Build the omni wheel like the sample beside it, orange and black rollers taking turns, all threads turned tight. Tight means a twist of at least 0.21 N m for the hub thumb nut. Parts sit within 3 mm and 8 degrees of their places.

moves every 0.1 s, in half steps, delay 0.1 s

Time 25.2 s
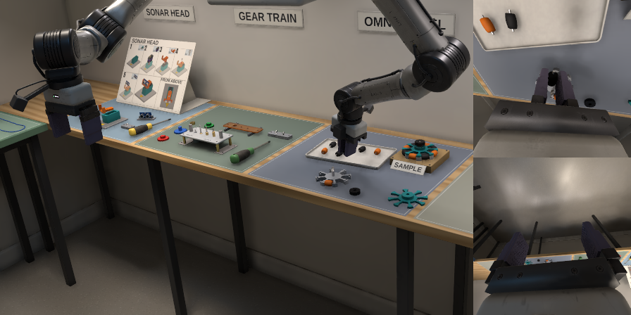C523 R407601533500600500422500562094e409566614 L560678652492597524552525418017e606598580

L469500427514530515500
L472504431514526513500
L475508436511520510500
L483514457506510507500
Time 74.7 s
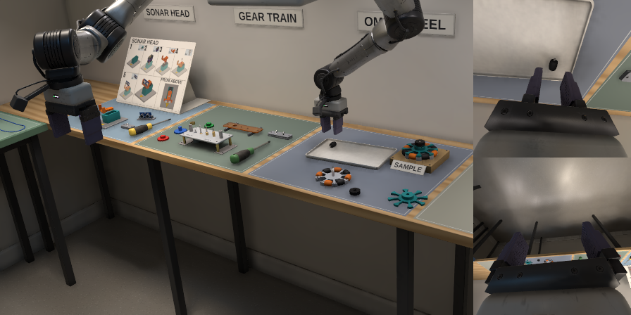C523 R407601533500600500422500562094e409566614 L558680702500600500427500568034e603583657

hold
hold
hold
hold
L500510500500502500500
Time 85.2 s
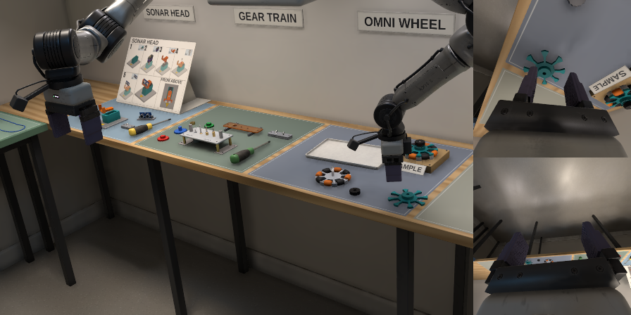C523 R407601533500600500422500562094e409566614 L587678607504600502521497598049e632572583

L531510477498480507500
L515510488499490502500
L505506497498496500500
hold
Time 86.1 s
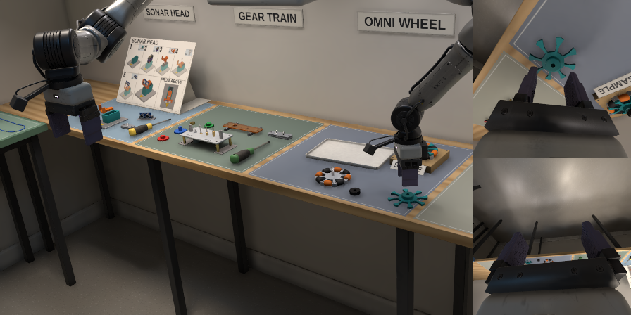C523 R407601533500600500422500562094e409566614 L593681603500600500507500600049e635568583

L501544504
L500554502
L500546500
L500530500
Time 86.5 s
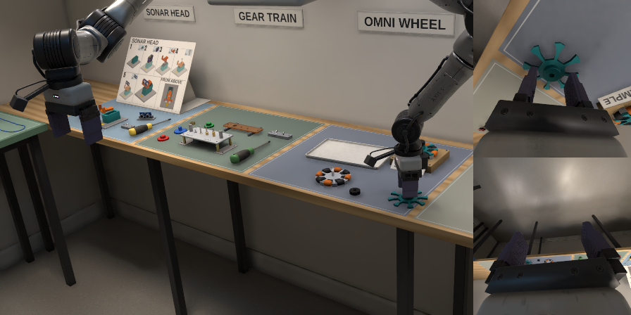C523 R407601533500600500422500562094e409566614 L593690604500600500507500600049e633573586

hold
L500504500
hold
L500500498500500500473
L500500500
hold
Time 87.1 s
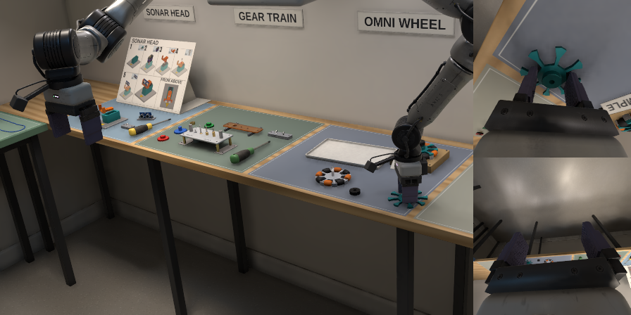C523 R407601533500600500422500562094e409566614 L593692604500600500507500600049e631576587

hold
hold
hold
hold
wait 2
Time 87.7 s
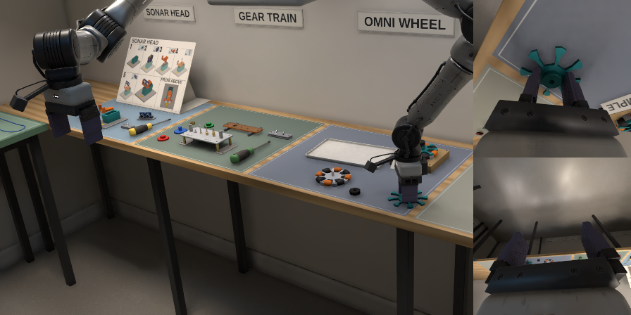C523 R407601533500600500422500562094e409566614 L593693604500600500507500600031e631576587

hold
hold
hold
hold
L500500500500500500504
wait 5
L500488500500498500500
L498476500500496500500
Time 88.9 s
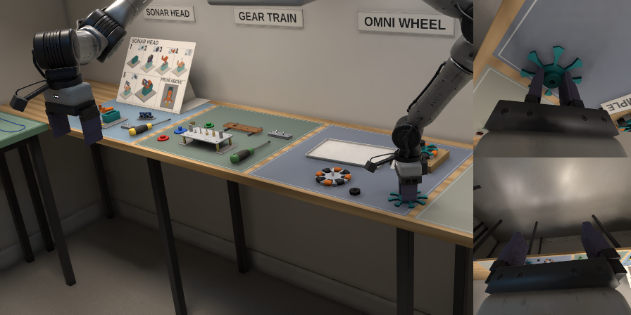C523 R407601533500600500422500562094e409566614 L593692604500600500507500600029e631575587

L495462503500486500500e514476490
L490456509500476500500
L484456517500468500500
L479462524500464500500
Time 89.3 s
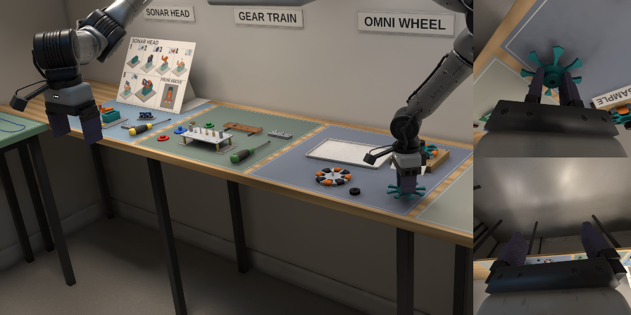C523 R407601533500600500422500562094e409566614 L592684605500600500494500600029e635570587

L472468528500462500500
L468472529500460500500
L467478531500460500500
L465482534500462500500
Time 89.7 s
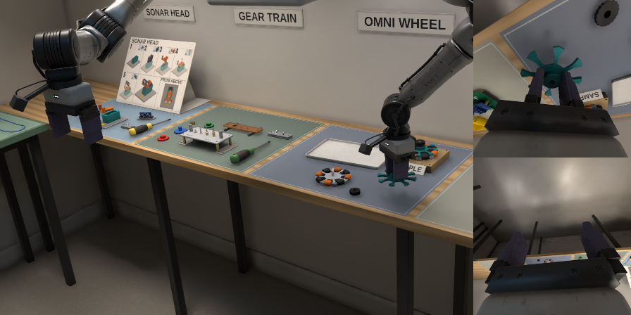C523 R407601533500600500422500562094e409566614 L587678610500600500470500595029e636569593

L463486534500462500500
L463488534500462500500
L463490534498462500500
L464492536498462500500
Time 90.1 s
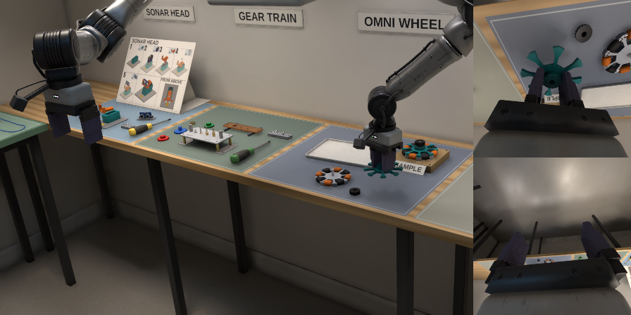C523 R407601533500600500422500562094e409566614 L579675617500600500444500583029e636571604

L464494536500462500500
L463494534500462500500e482512560
L461494535500462500500
L462496537500462500500
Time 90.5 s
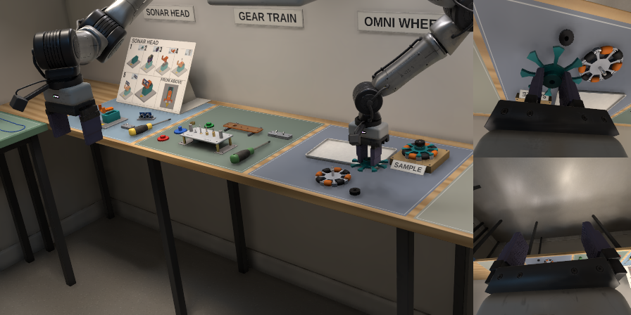C523 R407601533500600500422500562094e409566614 L570673625500600500421500561029e632574622

L462498539500462500500
L464498536500462500500
L463500534500462500500
L463500534500462500500
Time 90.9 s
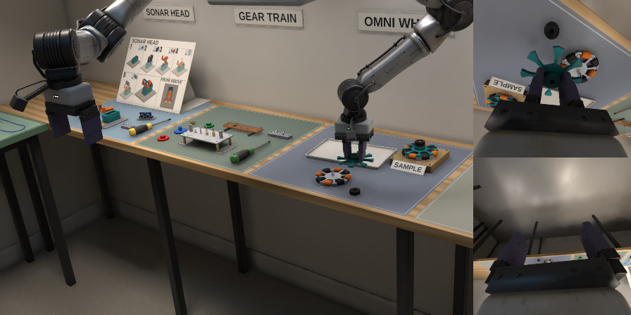C523 R407601533500600500422500562094e409566614 L562672633500600500407500536029e625576637

L462500537500462500500
L462500537500464500500
L462502537500468500500e461502556
L465506532500476500500
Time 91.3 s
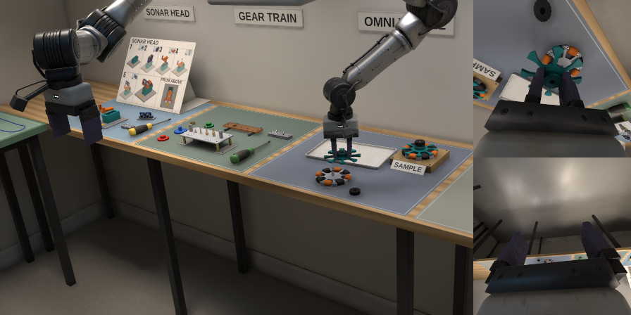C523 R407601533500600500422500562094e409566614 L555673640500600500401500513029e618576649

L476514521500488500500
L488520511
L497514503
hold
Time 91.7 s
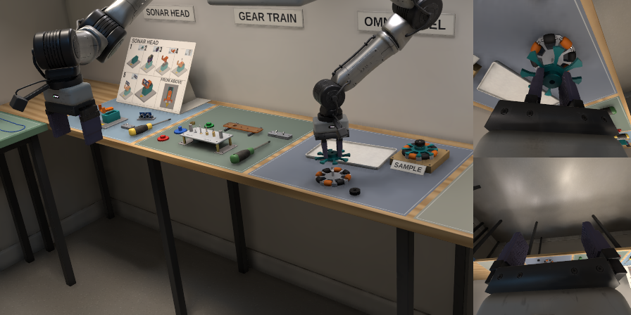C523 R407601533500600500422500562094e409566614 L550675645500600500400500501029e612578655

hold
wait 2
L500500500500498500500
hold
hold
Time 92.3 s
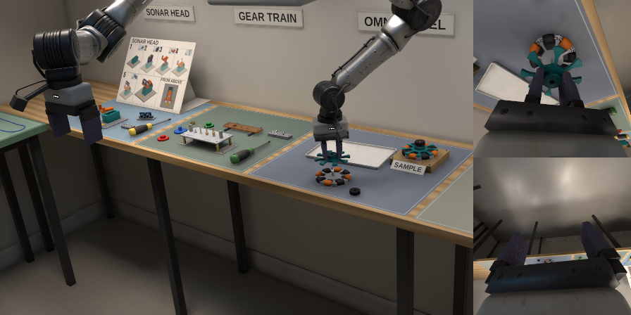C523 R407601533500600500422500562094e409566614 L550676645500600500400500501029e612578655

L500510500500504500500
L500520500500506500500
L500530500500508500500
L500532500500510500500
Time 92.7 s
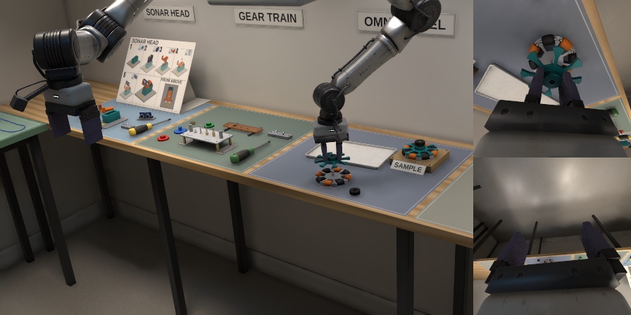C523 R407601533500600500422500562094e409566614 L550678645500600500400500503029e611579654

L500530500
L500526500
L500524500
L500522500
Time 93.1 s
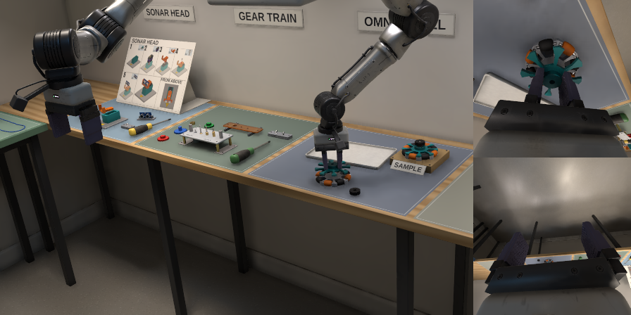C523 R407601533500600500422500562094e409566614 L550685645500600500400500507029e608583652

L500520500
L500518500
hold
hold
